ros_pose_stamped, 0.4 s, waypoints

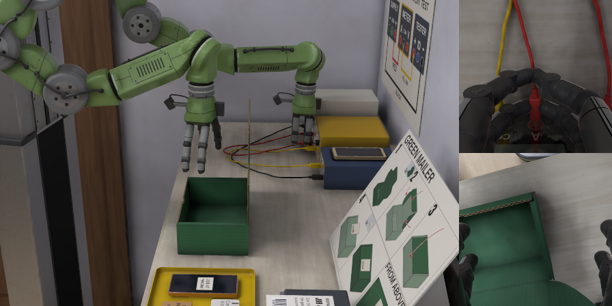R 381 -76 138, 0 0 -100, 0 100 0, 126, tips 18 -74 147, 18 74 147, -18 74 147, -18 -74 147. L 556 340 32, -6 -1 -100, -18 98 0, 0, tips 19 1 146, 18 -8 147, -18 -10 146, -18 11 145. Base. Camera 788 -1403 719, -23 89 -38, 97 25 0
right_pose: {position: {x: 0.3810, y: -0.0760, z: 0.1376}, orientation: {x: 0.000, y: 1.000, z: -0.001, w: 0.000}}
right_gripper: {position: 0.1261}
right_thumb: {thumb_x: 0.0184, thumb_y: -0.0738, thumb_z: 0.1467}
right_index: {index_x: 0.0184, index_y: 0.0736, index_z: 0.1467}
right_middle: {middle_x: -0.0184, middle_y: 0.0736, middle_z: 0.1467}
right_ring: {ring_x: -0.0184, ring_y: -0.0736, ring_z: 0.1467}
left_pose: {position: {x: 0.5562, y: 0.3400, z: 0.0321}, orientation: {x: 0.088, y: -0.996, z: 0.001, w: 0.028}}
left_gripper: {position: 0.0000}
left_thumb: {thumb_x: 0.0190, thumb_y: 0.0009, thumb_z: 0.1464}
left_index: {index_x: 0.0184, index_y: -0.0077, index_z: 0.1473}
left_middle: {middle_x: -0.0184, middle_y: -0.0104, middle_z: 0.1456}
left_ring: {ring_x: -0.0184, ring_y: 0.0107, ring_z: 0.1452}
base: {forward: 0.0000, left: 0.0000, turn_left: 0.000}

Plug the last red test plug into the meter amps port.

right_pose: {position: {x: 0.3814, y: -0.0766, z: 0.1373}, orientation: {x: 0.000, y: 1.000, z: 0.000, w: 0.000}}
left_pose: {position: {x: 0.5700, y: 0.3420, z: 0.0355}, orientation: {x: 0.089, y: -0.996, z: 0.002, w: 0.026}}
left_thumb: {thumb_x: 0.0187, thumb_y: -0.0309, thumb_z: 0.1223}
left_index: {index_x: 0.0184, index_y: 0.0380, index_z: 0.1104}
left_middle: {middle_x: -0.0184, middle_y: 0.0310, middle_z: 0.1142}
left_ring: {ring_x: -0.0184, ring_y: -0.0300, ring_z: 0.1157}
base: {forward: 0.0009, left: -0.0001, turn_left: 0.000}
